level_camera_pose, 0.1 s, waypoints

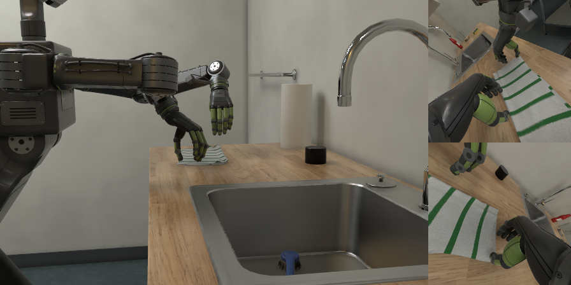R -76 238 1292, -1 99 -13, 96 -2 -28, 42, tips 15 18 124, 21 75 125, 4 76 125, -13 75 122, -27 78 109. L 4 180 1471, -1 100 -1, -4 1 100, 45, tips 15 -17 124, 21 -77 125, 4 -77 126, -12 -78 122, -28 -80 109. Camera 1174, 0 15 99, 100 1 0
R481559573499599487596498472042t500500500i500500500m500500500r500500500l500500500 L501545618499600499496501600045t500500500i500500500m500500500r500500500l500500500

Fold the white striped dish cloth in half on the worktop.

R480560573498599487595497468037t501510499i500497500r500498500l500498499 Ll500501500
